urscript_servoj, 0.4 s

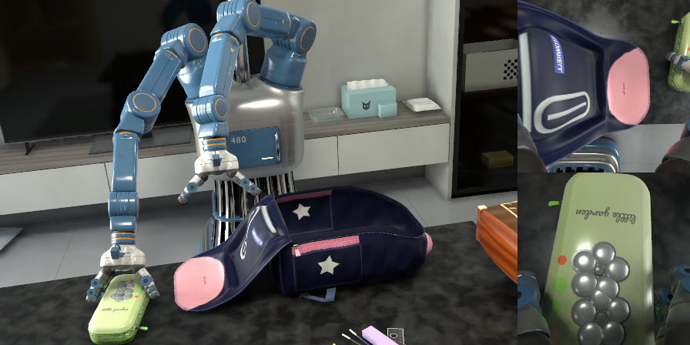R joints 34 97 33 30 107 -19 -78, 702 -372 45, 60 -8 -80, -13 -99 0, 115, tips 0 -76 113, 15 74 116, -15 66 118. L joints -41 78 -27 69 -6 27 133, 603 -111 224, 39 -1 -92, 7 -100 4, 115, tips 0 91 101, 15 -90 103, -15 -90 104. Torso joints 18. Camera 1959 -80 861, -92 5 -39, 9 99 -9
servoj([0.6017, 1.6887, 0.5842, 0.5245, 1.8736, -0.3297, -1.3554]) # right
rq_move(0) # right
set_thumb([0.000, -0.076, 0.113]) # right
set_index([0.015, 0.074, 0.116]) # right
set_middle([-0.015, 0.066, 0.118]) # right
servoj([-0.7175, 1.3593, -0.4652, 1.1987, -0.1108, 0.4653, 2.3186]) # left
rq_move(0) # left
set_thumb([0.000, 0.091, 0.101]) # left
set_index([0.015, -0.090, 0.103]) # left
set_middle([-0.015, -0.090, 0.104]) # left
set_torso([0.018])

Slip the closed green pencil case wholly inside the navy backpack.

servoj([0.6014, 1.6904, 0.5854, 0.5215, 1.8742, -0.3301, -1.3582]) # right
set_thumb([0.000, -0.079, 0.111]) # right
set_index([0.015, 0.067, 0.117]) # right
set_middle([-0.015, 0.060, 0.117]) # right
servoj([-0.7667, 1.1160, -0.4967, 1.4746, -0.1671, 0.4220, 2.3200]) # left
set_thumb([0.000, 0.091, 0.100]) # left
set_index([0.015, -0.091, 0.103]) # left
set_middle([-0.015, -0.091, 0.102]) # left
